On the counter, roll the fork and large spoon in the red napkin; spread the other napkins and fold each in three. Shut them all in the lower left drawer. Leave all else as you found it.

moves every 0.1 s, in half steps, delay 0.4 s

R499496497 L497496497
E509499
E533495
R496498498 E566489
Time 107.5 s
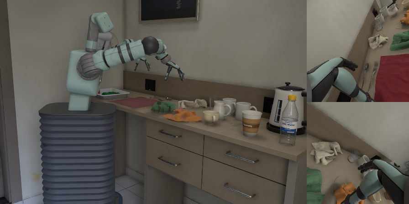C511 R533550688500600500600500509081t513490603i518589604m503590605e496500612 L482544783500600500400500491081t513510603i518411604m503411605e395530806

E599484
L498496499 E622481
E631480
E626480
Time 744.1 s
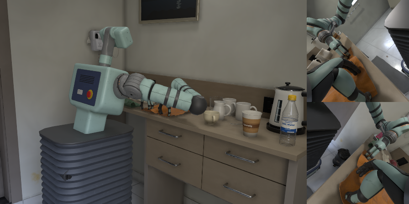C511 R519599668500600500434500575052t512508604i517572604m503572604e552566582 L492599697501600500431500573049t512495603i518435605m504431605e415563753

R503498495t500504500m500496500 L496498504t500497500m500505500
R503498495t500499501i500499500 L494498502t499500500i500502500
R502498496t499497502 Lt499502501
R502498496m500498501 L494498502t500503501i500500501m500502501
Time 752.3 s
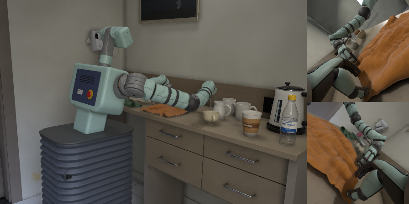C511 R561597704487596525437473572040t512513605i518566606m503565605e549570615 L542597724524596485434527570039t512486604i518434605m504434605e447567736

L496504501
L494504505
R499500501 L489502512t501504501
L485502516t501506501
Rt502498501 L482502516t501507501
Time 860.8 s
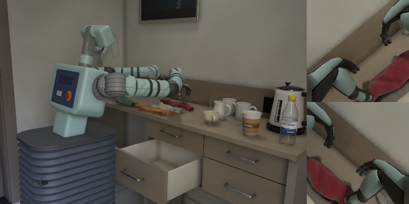C511 R553581718502597523573482566061t513502604i518576605m503576605e523554619 L530581742523597500427517434062t513498605i517424606m503423605e428546723

hold
R497502500 L497502500
R497508503499500501500 L497508503499500501500
R496516504497500503500 L494516505497500503500
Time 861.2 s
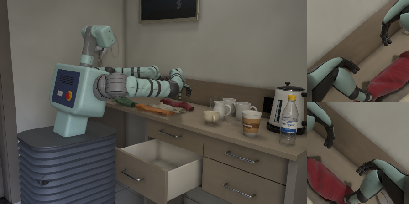C511 R553581718502597523573482566061t513502604i518576605m503576605e523554619 L530581742523597500427517434062t513498605i517424606m503423605e428546723

R495522507497500503500 L493522507497500503500
R495524507497500503500 L494524508497500503500
R495524507497500503500 L494524508497500503500
R496522504497500503500 L494522505497500503500
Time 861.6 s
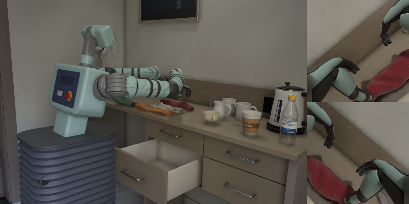C511 R552584719501597522573484567061t513502604i518576605m503576605e522555620 L530584743522598499427516433062t513498605i517424606m503423605e428547723

R496518501 L494518502
R496516498 L494516500
R497514497 L497514497
R497514497 L497514497
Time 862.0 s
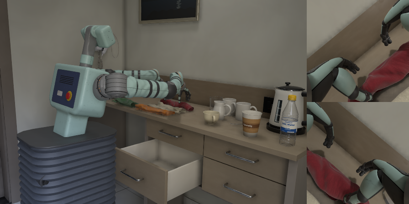C511 R552589721499598520573487567061t513502604i518576605m503576605e520556623 L529589745520598497427513433062t513498605i517424606m503423605e428550723

R497514497 L497514497
R497514497 L496514498
R497512497 L496512498
R497508497 L497508497
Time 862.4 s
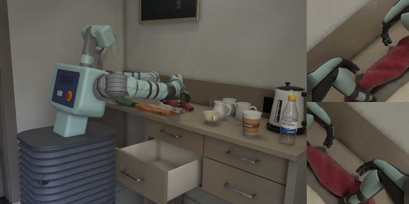C511 R552594721499598520573488567061t513502604i518576605m503576605e519558624 L529594745520598496427512433062t513498605i517424606m503423605e429552722

R497504497 L497504497
hold
hold
hold
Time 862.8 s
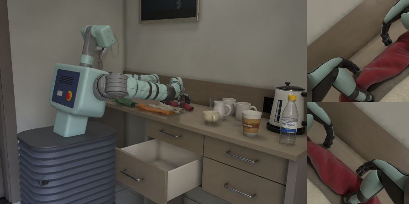C511 R552598721499598520573488567061t513502604i518576605m503576605e518560623 L529598745520598496427512433062t513498605i517424606m503423605e429554722

Rt500505500i500497500m500497500 Lt500498500i500502500m500503500
Rt500507500i500494500m500495500 Lt500496500i500504500m500505500
Rm500495500 Lm500505500
R499498499t500506500i500495500m500495500 Lt500495500i500504500m500505500
Rt500506500i500495500m500495500 Lt500495500i500504500m500505500
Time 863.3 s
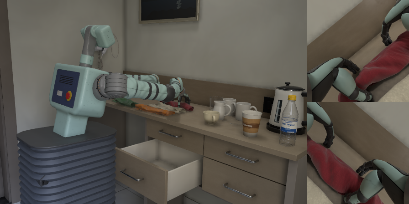C511 R552598721499598520573488567061t513503604i518576605m503576605e518560624 L529598745520598496427512433061t513497605i517424606m503423605e429554722

Ri500495500m500495500 Lt500495500i500504500m500505500
Rt500505500i500495500m500495500 Lt500495500i500504500m500505500
Rt500504500i500495500m500495500 Lt500495500i500505500m500505500
Rt500504500i500495500m500495500 Lt499495500i500505500m500505500
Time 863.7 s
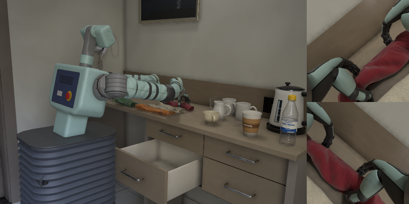C511 R552598721499598519573488567047t513509604i518569605m503570605e518560624 L529598745520598496427512433053t513494604i517429605m503430605e429554722

Rt500504500i500495500m500495500 Lt499495500i500505500m500505500
Rt500504500i500495500m500495500 Lt500495500i500505500m500505500
Ri500495500m500495500 Lt500495500i500505500m500505500
Rt500504500i500495500m500495500 Lt500495500i500506500m500505500
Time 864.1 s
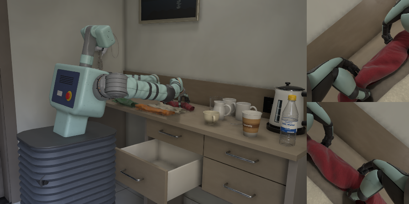C511 R552598721499598520573488567037t513514604i518563605m503564605e518560624 L529598745520598496427512433043t513490604i517434606m503436605e429554722

Ri500495500m500495500 Lt500495500i500506500m500505500
Rt500504500i500495500m500495500 Lt500495500i500506500m500505500
Rt500504500i500495500m500495500 Lt500495500i500506500m500505500
Rt500504500i500494500m500495500 Lt500495500i500506500m500505500
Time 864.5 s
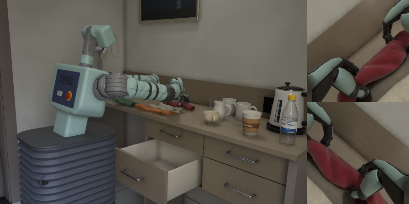C511 R552598721499598520573488567028t513517604i518558605m503558605e518560624 L529598745520598496427512433032t513485605i517440606m504442605e429554722

Rt500504500i500494500m500495500 Lt500495500i500506500m500505500
Rt500504500i500494500m500495500 Lt500495500i500506500m500505500
Rt500505500i500493499m500495500 Lt500495500i500507500m500506500
Rt500505500i500493499m500495500 Lt500494500i500507500m500506500
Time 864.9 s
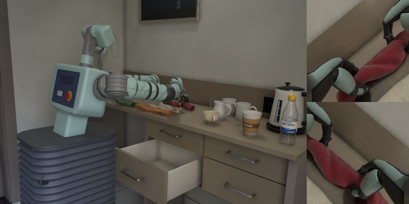C511 R552598721499598520573488567020t513521604i518553606m503552605e518560624 L529598745520598496427512433021t513480605i517447606m504447605e429554722

Rt500505500i500493499m500494500 Lt500494500i500508499m500506500
Rt500506499i500494499m500494499 Lt500493500i500509498m500506500
Rt500507500i500494499m500493499 Lt500492499m500507499
Rt500503499i500494498m500493499 Lt500494499i500505499m500502499
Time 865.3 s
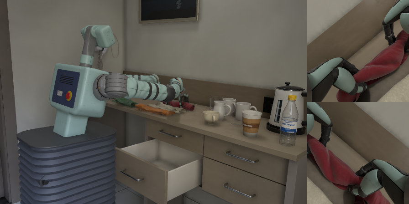C511 R552598721499598520573487567011t513524605i518547606m503548606e518560624 L529598745520598496427512433011t513477605i517453607m504453606e429554722

Ri499494498m500493499 Lt500488497i499508497m500504498
Rt501509498m501496498 Lt501484495i499510496m500505497
Rt501514497i499494498m501496497 Lt501483495i499510496
Rt501516496i499493497m501496497
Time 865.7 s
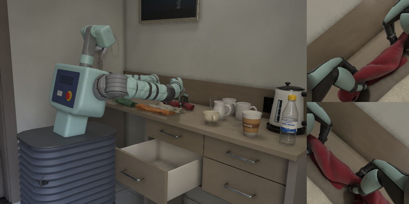C511 R552598721499598520573487567007t513524605i518544606m503544607e518560624 L529598745520598496427512433006t513476606i518456606m503458606e429554722

hold
hold
hold
hold
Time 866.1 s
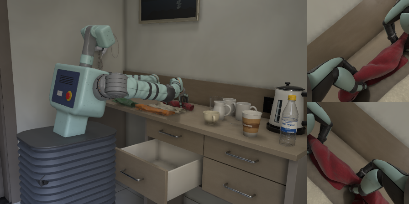C511 R552598721499598520573488567005t512525605i518541605m503543606e518560624 L529598745520598496427512433004t513476606i518459605m503459605e429554722

hold
hold
hold
hold
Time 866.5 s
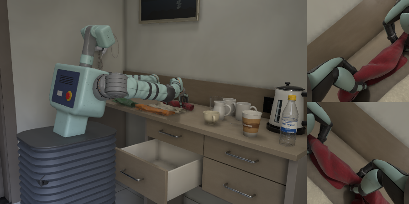C511 R552598721499598520573488567004t512525605i518541605m503543606e518560624 L529598745520598496427512433004t513475606i518459605m503459605e429554722

hold
hold
hold
hold
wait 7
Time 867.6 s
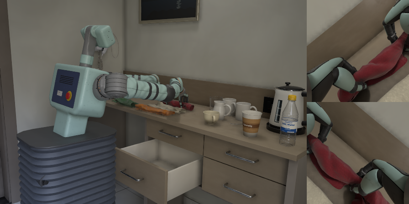C511 R552598721499598520573488567004t512525605i518541605m503543606e518560624 L529598745520598496427512433004t513475606i518459605m503459605e429554722

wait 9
R497494497 L496494498
R497490497t502518494i499491496m501493496 L496490498t502480494i498511496m501505498
R497484497t502519494i499490496 L497484497t502479493i498511495m501505497
R497478497 L497478497
R495476497 L495474497t501481494i499510495m501505497
R495476497t502519494m499492496 L495474497t501486496i499507497m501503498
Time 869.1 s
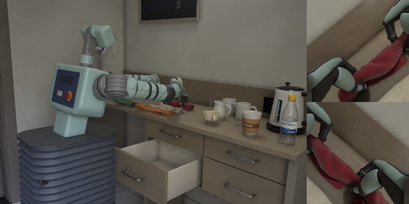C511 R552598721499598520573488567004t512526605i518541605m503543606e518560624 L529598745520598496427512433004t513475606i518459605m503459605e429554722

R496474496 L496476496t500488497i498506498m500503499
R496474496 L496476496t500486496i496507497
R496474496t503519494i496491496 L496474496t501484495i497509496m500505498
R496472496 L496472496t501483495i498510496
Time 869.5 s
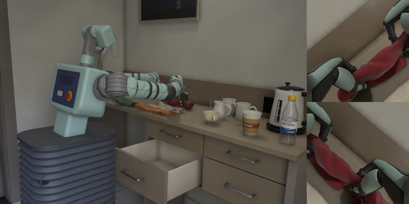C511 R552593721499598520573488567002t512527605i520540605m504543606e519558623 L529593745520598496427512433003t513475605i521459605m504459605e428552723

R495468494t503520494 L493468495t502481494i499511495
R495466494i499489495 L493466495t502480494i499512495m501506497
R495472494 L493474495t502479493
R496482496 L493482495
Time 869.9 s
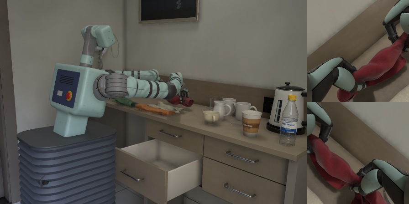C511 R551589721499598520573488567002t511527605i519540605m502542606e520557623 L529589745520598496427512433003t512475605i518459605m503458606e428550723

R497490497
R497494497 L496494498m500506497
hold
hold
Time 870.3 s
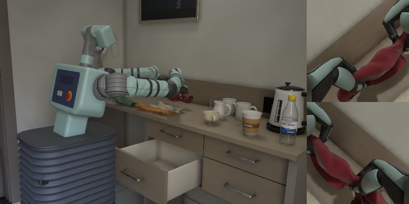C511 R551583720499598520573488567002t511527605i514541605m502542606e520554623 L528583744520598496427512433003t513474605i517459605m504459606e427547724

hold
R496496496 L496496496
R493496493 L492496494
R489496488499500501500 L488496489e497494503
R484496485 L482496486500500503500e493494507
R478496482e511502485 L477496483e490500509
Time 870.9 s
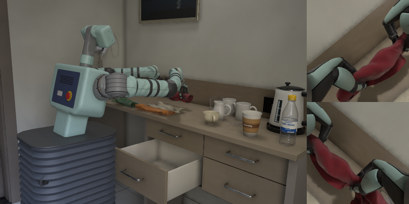C511 R550583720499598520573488567002t511527605i514541605m502542606e520554623 L528583744520598496427512433003t513474605i517459605m503459606e427547724

R474498477e512502481 L474498477499500501500
R470494473500500503500 L470496473
R466496468498500504500 L465496470499500501500
R461496465 L459496466497500503500
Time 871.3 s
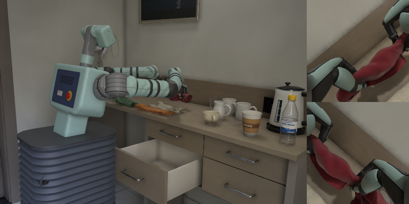C511 R549582718498598519573488567002t511527605i514541605m502542606e522554621 L526583743519598497427512433003t513474605i517459605m503459606e425546725

R457496461497500503500 L455496462497500503500
R454496458 L456496459497500503500
R454496458497500503500 L453496459497500503500
R453496459 L451498457498500504500
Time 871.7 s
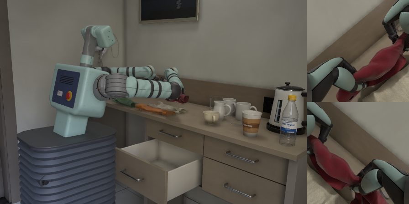C511 R542583713497598519573489567002t511527605i514541605m502542606e525555615 L520583737519598496427511433003t513474605i517459605m503459606e419546730

R451496457497500503500 L451498457497500505500
R451496457496500504500 L453496459
R453496459 L453496459497502503500
R453496456497500503500 L451498457497502503500
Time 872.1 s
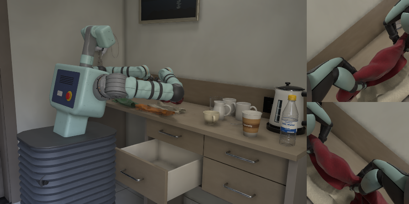C511 R532583703496598517573491567002t511527605i514541605m502542606e529557606 L509582727517598494427509432003t513474605i517459605m503459606e411545734

R453496456 L454496458497500503500
R454496458497500503500 L454496458497500505500e486484505
R453498459497500505500 L453496459
R451496457 L453496459497500503500
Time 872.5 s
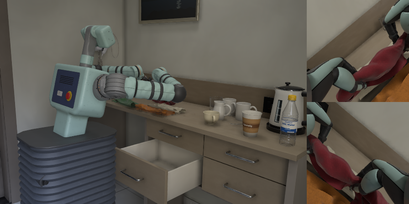C511 R523583695494599516574493567002t511527605i514541605m502542606e530556602 L500583720515599493426507433003t513474605i517459605m503459606e406544736

R451496457497500503500 L453496459497500503500
R453496459496500504500 L453496456498500504500
R453498459 L454498458498500504500
R456500459497500503500 L457502461497500503500
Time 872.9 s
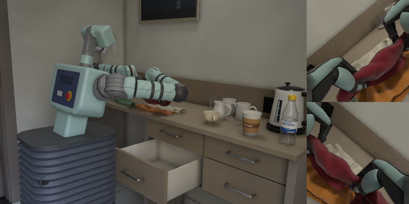C511 R512583686492599515574496567002t511527605i514541605m502542606e531555598 L490583710513599491426504433003t513474605i517459605m503459606e402541738

R460504464497500503500 L460504464496500504500
R465510470496500504500 L464512468
R470518473496500504500 L470518473498500504500
R472522474496500504500 L473522476497500505500
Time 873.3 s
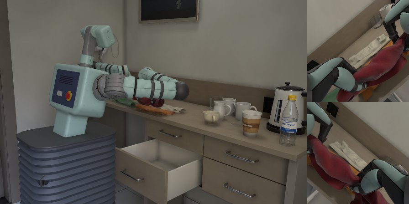C511 R501583676490599513574499568002t511527605i514541605m502542606e533551595 L478583700512599490426502432003t513474605i517459605m503459606e399538738

R473524476 L475524474496500504500
R477526477497500503500 L476526476497500503500
R481526479497500503500 L481528479497500503500
R490530482 L491532481
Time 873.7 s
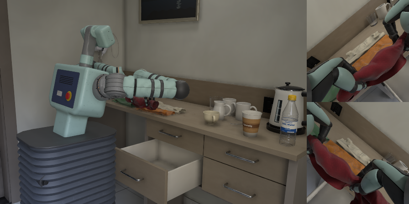C511 R494587669488599510574502568002t511527605i514541605m502542606e533551594 L471587694509599488426498432003t513474605i517459605m503459606e399538738

R497536484499500501500 L497536484
R501538486 L501538486
R504538486 L505538488
R504538486 L504538486
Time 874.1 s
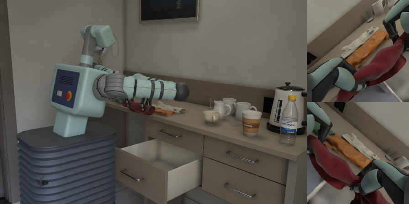C511 R489592665486599509574504568002t511527605i514541605m502542606e532554594 L467592689507599485427495432003t513474605i517459605m503459606e400541738

R505538485 L505536485
R511534482 L510534481
R515532478501500499500 L514532477
R521528473 L521528473501502499500
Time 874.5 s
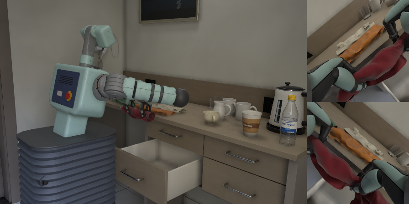C511 R490601662485599508573505568002t511527605i514541605m502542606e532561590 L467601686507599485427495432003t513474605i517459605m503459606e403548737

R529524469503500497500 L527526468
R530524468 L529524466503500497500
R529524466 L529524466
R529524466500502497500 L530524468
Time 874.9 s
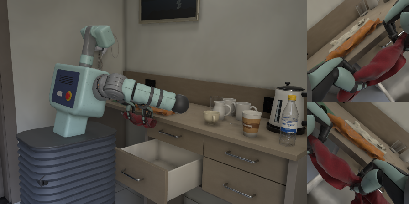C511 R493611657486599508573505568002t511527605i514541605m502542606e531567580 L470611682507599485426495432003t513474605i517459605m503459606e410557733

R529524466502502496500 L529524469500500497500
R529524466503500497500 L527524468502500496500
R530524468 L527524468
R530526471501500499500 L527524470503500497500
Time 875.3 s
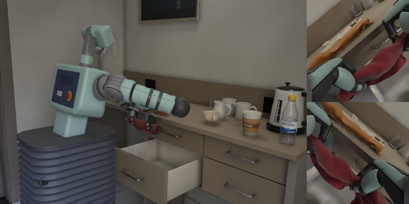C511 R500617650487599509573503568002t511527605i514541605m502542606e530567567 L478617675508599487426497433003t513474605i517459605m503459606e419563727

R528526475502500496500 L527526473502500496500
R525528477503500495500 L527528479502500496500
R524528482504500496500 L525528483503500495500e519516473
R522526486504502496500 L522524486503500495500
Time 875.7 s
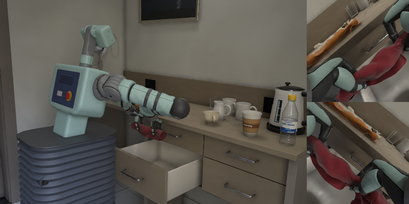C511 R507623643488599511574501568002t511527605i514541605m502542606e528565556 L485623667509599488426499432003t513474605i517459605m503459606e426569719

R519522488 L519522488503500495500
R516518491502500496500 L513518491
R515516492502500496500 L512514492503500497500
R510510494 L510512494
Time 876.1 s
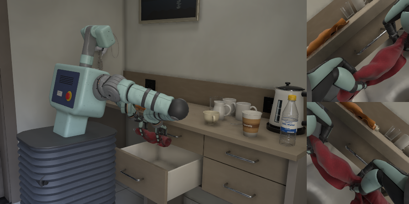C511 R513630639491599514573497568002t511527605i514541605m502542606e526565550 L491630663512599490426503432003t513474605i517459605m503459606e430573713

R507508493501500499500 L507508496
R504504496 L503504497500500497500
R501500499 L500502497
L499498499
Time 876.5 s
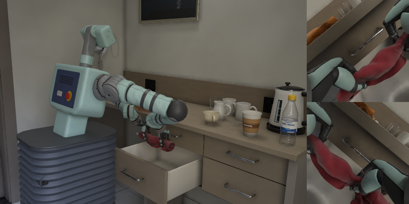C511 R517635637494599515574494568002t511527605i514541605m502542606e525566548 L495635661514599493427506432003t513474605i517459605m503459606e432576709

hold
hold
hold
hold
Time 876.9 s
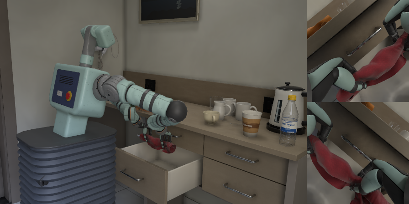C511 R519636636494599516573494568002t511527605i514541605m502542606e524566547 L496636660515599493427507432003t513474605i517459605m503459606e432577708

R499496501 L499496501
hold
R499496501
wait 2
R497498500 L497498500
R497510500e489536491 L496510498e472568496
R497528500e479580479 L497530497499502501500e442652480
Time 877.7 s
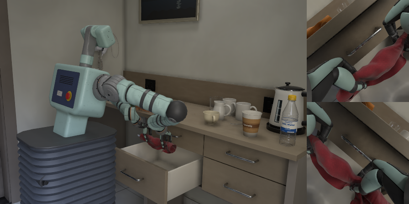C511 R519636636494599516573494568002t511527605i514541605m502542606e524566547 L496636661516599493427507432003t513474605i517459605m503459606e432577709

R496542501e473604476 L497544500e428690455
R499544501500500500500e470606478 L499546501e425686425
R499536501e469600480 L499538501e429664397
R497522500e470592484 L497522503503498497500e439640378
R497504500503502497500e467574487 L497504503504498496500e449590371
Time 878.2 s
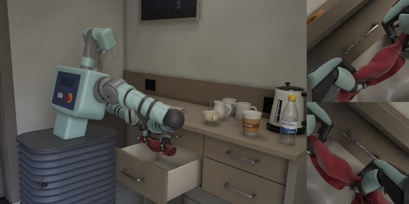C511 R518642636494599515573494568002t510527605i514541605m502542606e522575545 L496642660514599492426505433003t513474605i517459605m503459606e426593707

Re473540494 L497494503e470536412
R497492500 L496492501e488504468
R497498500
hold
